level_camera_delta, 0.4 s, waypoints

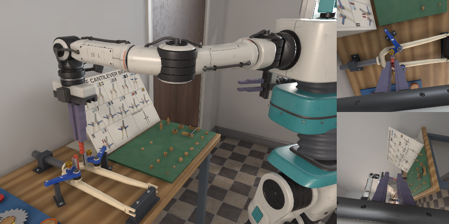R 338 315 1124, -97 0 -23, 0 100 0, 22. L -260 352 678, 0 100 0, 84 0 -54, 9. Base. Camera 513, 0 37 93, 100 -1 0

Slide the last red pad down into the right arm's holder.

R499500500500500500500 L500504500500499500491
